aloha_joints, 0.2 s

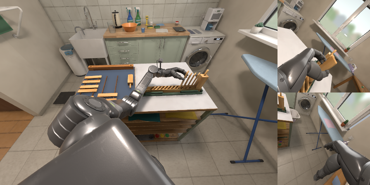R joints 3 81 46 119 89 -103 23, 317 -440 1193, 0 0 -100, 100 0 0, 96, tips 15 -12 123, 21 106 124, 4 106 125, -13 107 122, -28 104 102. L joints 35 17 9 67 86 -64 12, 620 225 997, 12 -98 -14, -99 -12 -2, 26, tips 15 -25 124, 24 -67 125, 7 -66 125, -10 -42 56, -22 -42 50. Torso joints 323. Base. Head 48 48. Camera 54 57 1412, 43 50 -75, 74 -67 -2
[0.610, 0.305, 0.160, 1.169, 1.505, -1.111, 0.214, 0.28, 0.015, -0.025, 0.124, 0.024, -0.067, 0.125, 0.007, -0.066, 0.125, -0.010, -0.042, 0.056, -0.022, -0.042, 0.050, 0.055, 1.407, 0.811, 2.077, 1.546, -1.805, 0.395, 1.00, 0.015, -0.012, 0.123, 0.021, 0.106, 0.124, 0.004, 0.106, 0.125, -0.013, 0.107, 0.122, -0.028, 0.104, 0.102, 0.323, 0.000, 0.000, 0.000, 0.836, 0.837]

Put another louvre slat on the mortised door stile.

[0.601, 0.296, 0.167, 1.135, 1.518, -1.109, 0.165, 0.12, 0.017, -0.048, 0.117, 0.023, -0.056, 0.122, 0.006, -0.055, 0.121, -0.010, -0.042, 0.057, -0.021, -0.042, 0.050, 0.055, 1.407, 0.811, 2.077, 1.546, -1.805, 0.395, 1.00, 0.015, -0.012, 0.123, 0.021, 0.106, 0.124, 0.004, 0.106, 0.125, -0.013, 0.107, 0.122, -0.028, 0.104, 0.102, 0.323, 0.000, 0.000, 0.000, 0.835, 0.837]
